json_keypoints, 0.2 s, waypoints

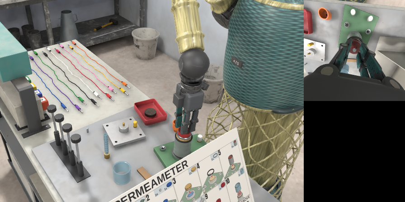R 547 158 177, 0 0 -100, 6 100 0, 25. Base. Camera 1047 772 840, -41 -69 -59, -87 49 4
{"arm": {"points": [546.3, 158.5, 296.9, 545.4, 135.7, 177.0, 548.3, 180.6, 176.9]}, "base": [0.0, 0.0, 0.000]}

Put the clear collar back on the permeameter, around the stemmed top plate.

{"arm": {"points": [551.0, 157.2, 322.8, 549.3, 114.9, 202.8, 554.8, 199.7, 202.9]}, "base": [0.6, 0.0, -0.001]}
